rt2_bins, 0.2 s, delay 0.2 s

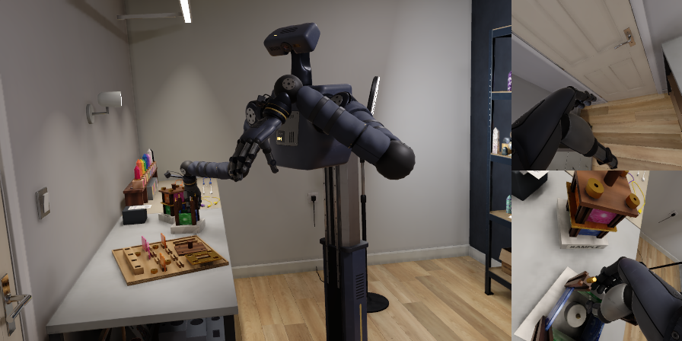R 149 -801 86, 16 21 -97, -54 -80 -26, 19, tips 15 27 124, 21 60 125, 4 62 125, -13 68 122, -28 70 109. L 457 319 436, 0 0 -100, -100 0 0, 96, tips 15 12 123, 21 -106 124, 4 -106 125, -13 -107 122, -28 -104 102. Base. Camera 1071 1307 625, -52 -84 -16, -84 54 -6

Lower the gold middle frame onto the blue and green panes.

0 128 128 138 128 128 128 143 128 120 128 128 137 128 128 137 128 128 135 128 128 135 128 128 128 128 128 128 128 0 128 128 128 128 128 128 128 128 128 128 128 128 128 128 128 128 128 128
